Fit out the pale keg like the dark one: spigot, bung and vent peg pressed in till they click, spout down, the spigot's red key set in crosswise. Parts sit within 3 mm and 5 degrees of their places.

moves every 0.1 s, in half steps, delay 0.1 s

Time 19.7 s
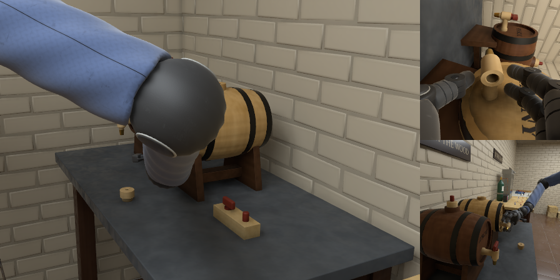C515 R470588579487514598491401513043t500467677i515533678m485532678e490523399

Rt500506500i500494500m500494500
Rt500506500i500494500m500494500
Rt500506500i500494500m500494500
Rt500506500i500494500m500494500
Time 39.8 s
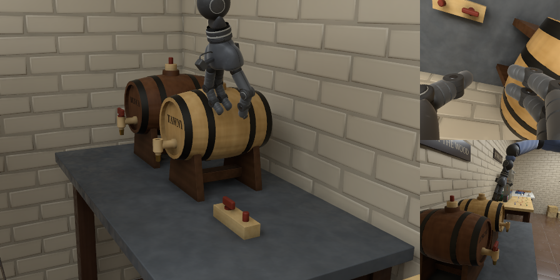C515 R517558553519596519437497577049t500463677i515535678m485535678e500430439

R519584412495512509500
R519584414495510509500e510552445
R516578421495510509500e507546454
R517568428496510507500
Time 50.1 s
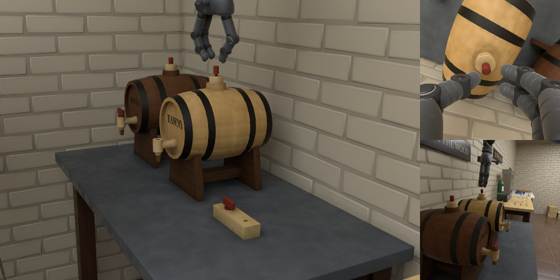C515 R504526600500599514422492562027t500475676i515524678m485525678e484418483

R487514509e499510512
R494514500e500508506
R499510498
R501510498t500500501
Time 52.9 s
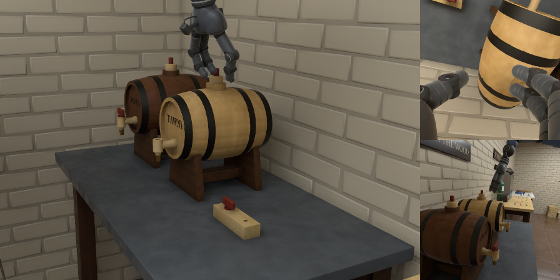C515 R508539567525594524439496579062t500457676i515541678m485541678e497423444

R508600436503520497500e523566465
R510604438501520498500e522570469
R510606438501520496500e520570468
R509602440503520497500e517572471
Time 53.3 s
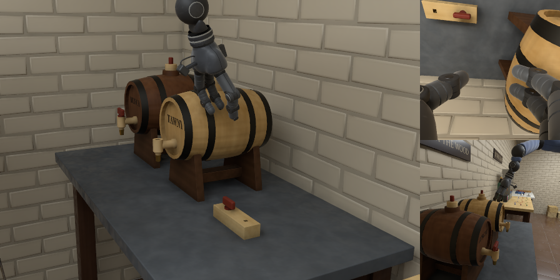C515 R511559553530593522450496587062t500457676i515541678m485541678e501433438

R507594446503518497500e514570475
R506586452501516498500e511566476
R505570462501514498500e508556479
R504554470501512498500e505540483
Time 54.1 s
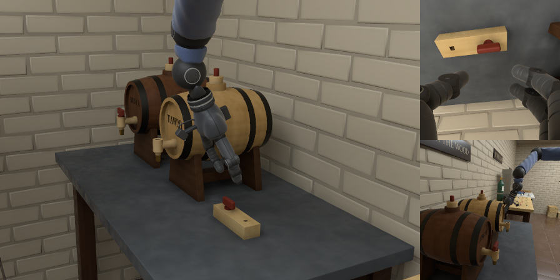C515 R514590535537591518469494595062t500457676i515541678m485541678e505455430

hold
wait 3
R499498504
hold
R497496503
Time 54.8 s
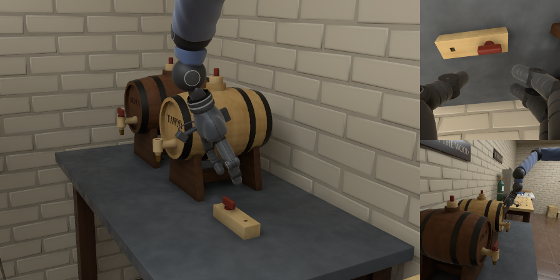C515 R514591535537591518469494595062t500457676i515541678m485541678e505455430

hold
hold
hold
R499516502500502500500
R502536501
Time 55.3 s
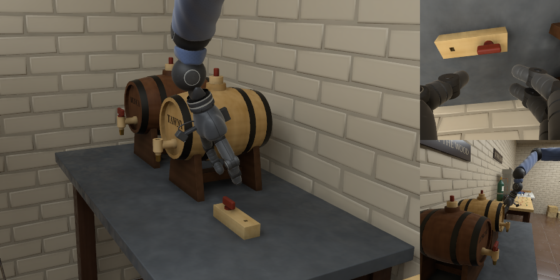C515 R514590535537591518469494595062t500457676i515541678m485541678e505455430

R504552501500502500500e502540507
R504556501
R499550502
R498540501
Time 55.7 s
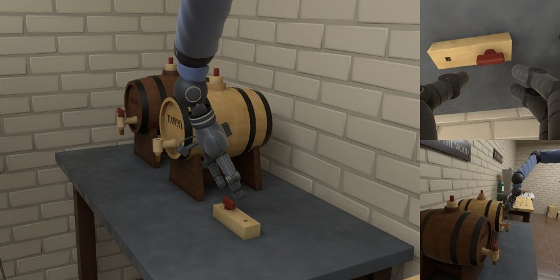C515 R515601536537591517470494595062t500457676i515541678m485541678e505463432

R498530501
R498520501
R498510501
hold
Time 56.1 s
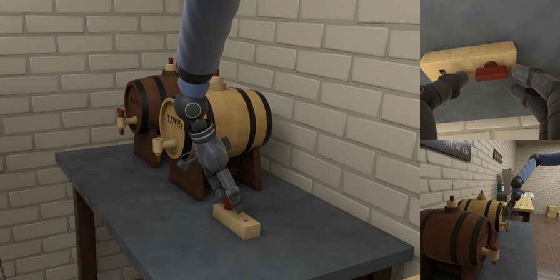C515 R515609535537591517470494595062t500457676i515541678m485541678e505469433

hold
R498494501t500504500i500495500m500496500
R497492503t500512500i500488500m500488500e501494502
Ri500488500m500488500
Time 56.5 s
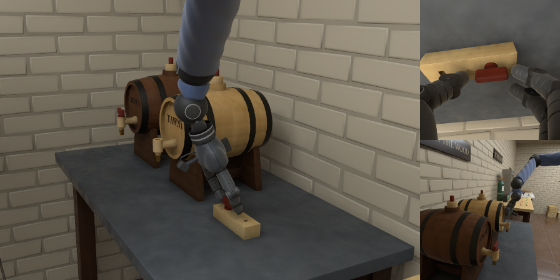C515 R515609535537591517470494595057t500459676i515539678m485539678e505469432

R498496501t500512500i500487500m500488500
Rt500501500i500499499
Rt500513496i500488496m500492497
Rt500526490i500477492m500484494
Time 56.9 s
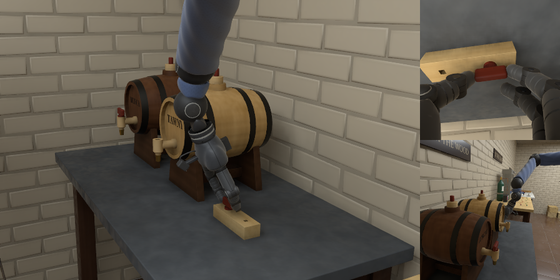C515 R515608536537591517470494595040t500467677i515533679m485526678e505468433

Rt500536484i500469489m500478491
Rt500532485i500467488m500483493
R497496503t500532486i500461486m500489496
R496492505t500529487i500459485
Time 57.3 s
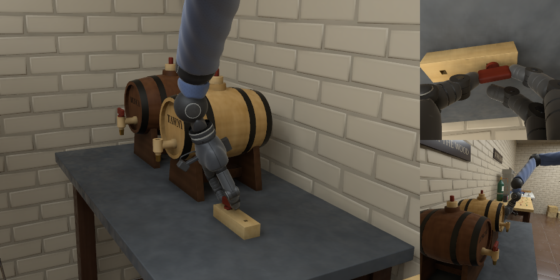C515 R515609535537591517470495595023t500475674i515536679m485505669e505468433

R496486505m500498500
R496472505t500529488i500458485
R494460505
R489450503e501468496
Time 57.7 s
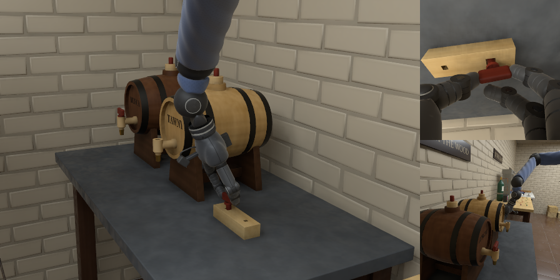C515 R515605535537591517470495595021t500476674i515537679m485502669e505466433

R477446500501500502500e500464492
R449448498502500507500t500527488i500456483e499468487
R416454496501498511500e499478489
R398448500502498513500e498474491
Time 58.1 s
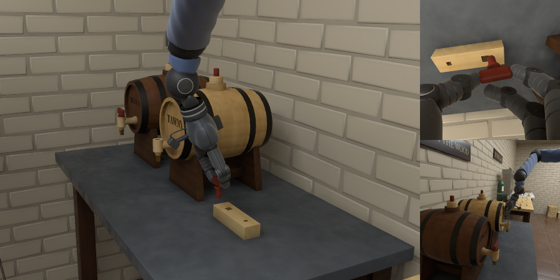C515 R507594535534592518470492595021t500476674i515538680m485502669e505459431

R391446508502498513500e498474499
R396440535504498509500e497472532
R406442560504500507500e494474565
R425448587504500501500e490470587
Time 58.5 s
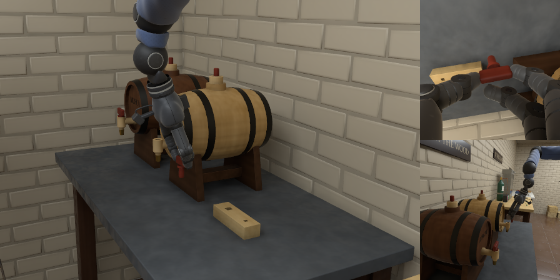C515 R484582540527594522469487594021t500476674i515538680m485502669e504452434

R448452601503502497500e485478602
R460456601504502495500e482482599
R470462591504502495500t500526489e479480588
R474470576504500495500e479484573
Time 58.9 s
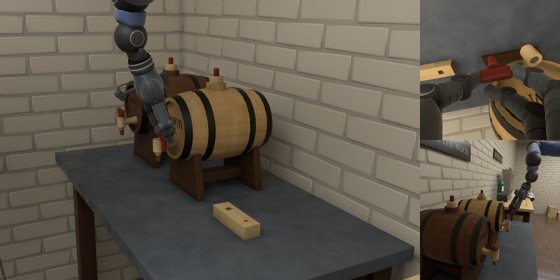C515 R473572561529593524470485594021t500476674i515538680m485502669e501446456

R478474560504500495500
R484482541
R490488526
R494494513
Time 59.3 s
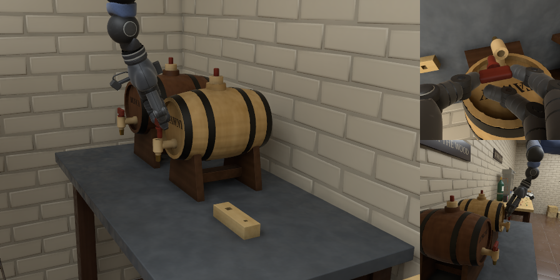C515 R470567573532592525471484594021t500476674i515538680m485502669e496442469

hold
hold
hold
R498498501
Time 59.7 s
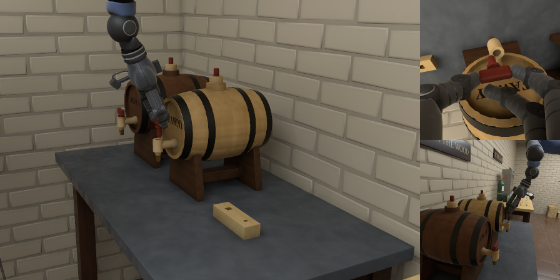C515 R469567573532591525470484594021t500476674i515538680m485502669e496442471

R497498503
R493502510
R489506518498500499500
R491508516
R495510511498500499500t500526489i500455482
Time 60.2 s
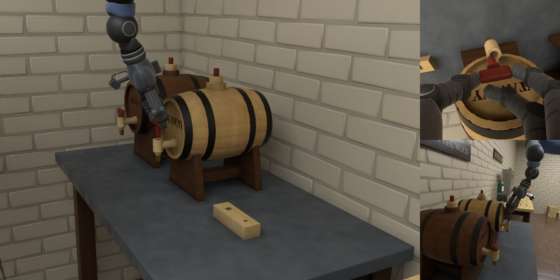C515 R468568575532592525470485594021t500476674i515538680m485502669e495443473

R497510503
R498510499
R498508499
R498508499
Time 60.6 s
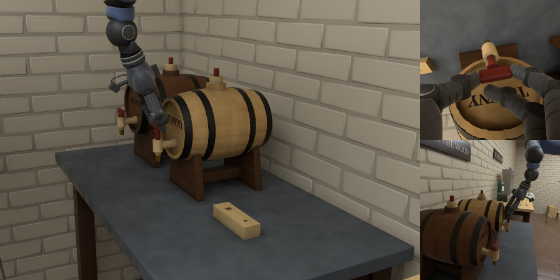C515 R468570577532592524470486594021t500476674i515537680m485502669e495445475

R498512499
R498512501
R498512501
R498516501
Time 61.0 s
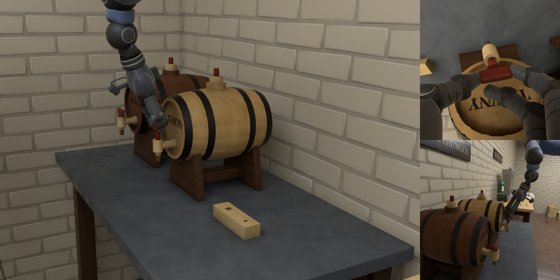C515 R468572576532592524470485594021t500476674i515537679m485502669e495447475

Rt500525490
hold
hold
R499502502t500513496i500476494
R499498504t500501500i500499500
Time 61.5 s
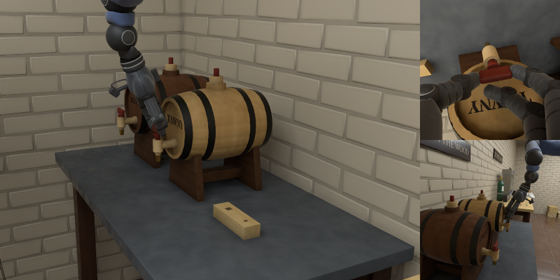C515 R468573576532592524470485594021t500476674i515537679m485502669e495447475

Rt500499500i500501500m500502500
R496498505t500498500i500502500m500503501
R496498507t500497500i500503500m500505501
R494496505t500492500i500506499m500516504e499496502
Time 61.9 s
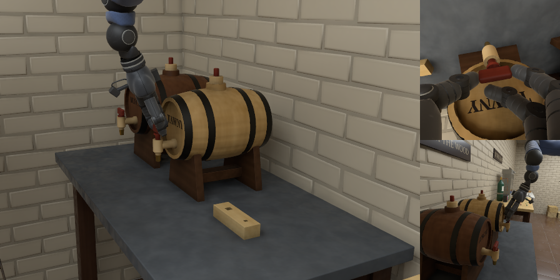C515 R468573577532592524470485594026t500473675i515540680m485503669e495447476

R492486500t500486501i500506499m500528507e498486501
R488474497t500487501i500502499m500527506
R487466494t500494501i500497499m500519504
R485466496498498499500i500495499m500511502
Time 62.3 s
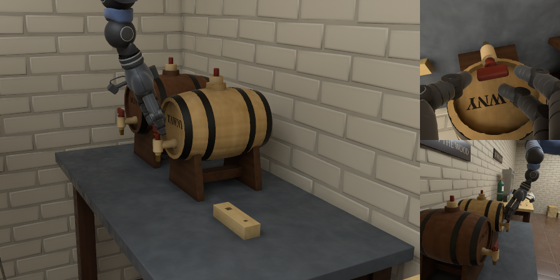C515 R467570577532592524470485594054t500460676i515545679m485528676e494444477

R485476508496492501500
R487488523493486502500
R487494530491484502500
R487498532491484502500m500501500
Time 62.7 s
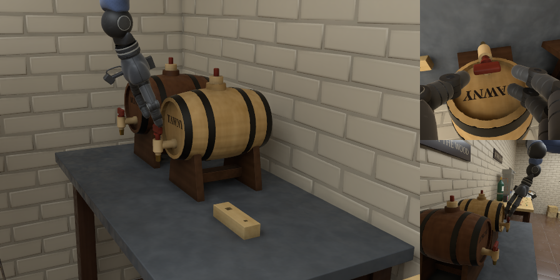C515 R464565578530593523465488593058t500459676i515540678m485538678e493441478

R488500534491484502500
R487500532491486502500
R489504522494490500500
R494510513496492501500
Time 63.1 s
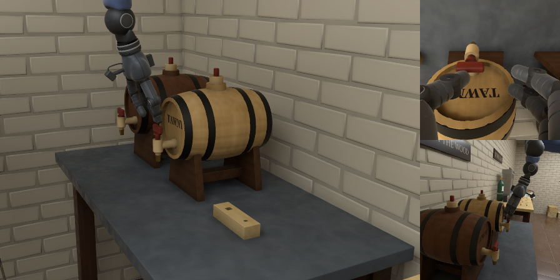C515 R461565585526595520454494589058t500459676i515540678m485539678e490441485

R496512505e498504506
R498510501e499502502
R498512499e506516495
R498516499e506518495
